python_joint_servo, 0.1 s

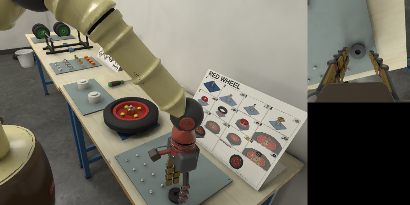R joints 16 27 26 84 0 43 -25, 628 -175 46, 0 0 -100, 15 -99 0, 58. Torso joints 236. Base. Camera 461 -579 612, 18 84 -52, 98 -19 3
arm.servo_j([0.287, 0.471, 0.454, 1.465, 0.003, 0.745, -0.444])
arm.gripper.move(0.058)
torso.move(0.236)
base.move(0.000, 0.000, 0.000)

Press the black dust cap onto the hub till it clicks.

arm.servo_j([0.285, 0.470, 0.454, 1.466, 0.003, 0.745, -0.441])
